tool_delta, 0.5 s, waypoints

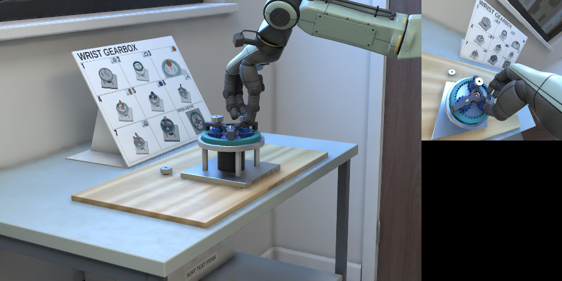R 68 306 1486, 0 100 1, -46 -1 89, 26, tips 19 33 148, 31 79 150, 7 77 149, -13 52 68. Camera 451, 0 24 97, 100 2 0

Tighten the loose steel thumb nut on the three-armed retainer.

R500499500499501438502t500500500i500500500m501503500r500497511
